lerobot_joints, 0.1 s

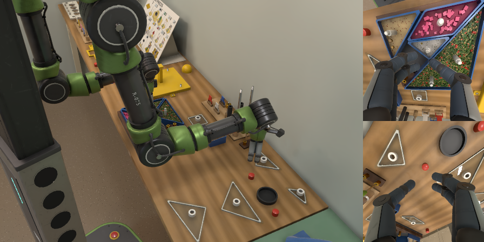R joints 21 5 93 32 -76 122, 518 -334 912, -3 -2 -100, -82 -58 3, 32, tips 0 -25 146, 12 24 147, -12 24 146. L joints -18 -6 102 -32 -90 -106, 419 152 890, -10 -10 -99, 51 85 -14, 19, tips 0 20 145, 12 -19 146, -12 -14 144. Torso joints 758. Base. Camera -276 -827 1774, 53 58 -62, 74 -67 0
{"right_j1.pos": 21.2, "right_j2.pos": 4.6, "right_j3.pos": 93.3, "right_j4.pos": 31.8, "right_j5.pos": -76.5, "right_j6.pos": 121.8, "right_grip.pos": 25, "right_thumb_x.pos": 0.0, "right_thumb_y.pos": -25.0, "right_thumb_z.pos": 145.5, "right_index_x.pos": 11.5, "right_index_y.pos": 24.4, "right_index_z.pos": 146.8, "right_middle_x.pos": -11.5, "right_middle_y.pos": 23.6, "right_middle_z.pos": 146.3, "left_j1.pos": -18.2, "left_j2.pos": -6.3, "left_j3.pos": 102.3, "left_j4.pos": -31.6, "left_j5.pos": -89.8, "left_j6.pos": -105.6, "left_grip.pos": 15, "left_thumb_x.pos": 0.0, "left_thumb_y.pos": 19.9, "left_thumb_z.pos": 145.0, "left_index_x.pos": 11.5, "left_index_y.pos": -19.4, "left_index_z.pos": 146.4, "left_middle_x.pos": -11.5, "left_middle_y.pos": -13.7, "left_middle_z.pos": 144.4, "t1.pos": 757.9, "forward.pos": 0.0, "left.pos": 0.0, "turn_left.pos": 0.0}

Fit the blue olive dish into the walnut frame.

{"right_j1.pos": 21.2, "right_j2.pos": 4.6, "right_j3.pos": 93.1, "right_j4.pos": 31.8, "right_j5.pos": -76.4, "right_j6.pos": 121.7, "right_grip.pos": 25, "right_thumb_x.pos": 0.0, "right_thumb_y.pos": -24.6, "right_thumb_z.pos": 145.6, "right_index_x.pos": 11.5, "right_index_y.pos": 24.2, "right_index_z.pos": 147.2, "right_middle_x.pos": -11.5, "right_middle_y.pos": 23.2, "right_middle_z.pos": 147.0, "left_j1.pos": -24.1, "left_j2.pos": -0.2, "left_j3.pos": 98.1, "left_j4.pos": -31.7, "left_j5.pos": -91.1, "left_j6.pos": -104.7, "left_grip.pos": 20, "left_thumb_x.pos": 0.0, "left_thumb_y.pos": 21.3, "left_thumb_z.pos": 144.9, "left_index_x.pos": 11.5, "left_index_y.pos": -21.3, "left_index_z.pos": 146.3, "left_middle_x.pos": -11.5, "left_middle_y.pos": -19.9, "left_middle_z.pos": 146.3, "t1.pos": 757.9, "forward.pos": 0.0, "left.pos": -0.1, "turn_left.pos": 0.0}
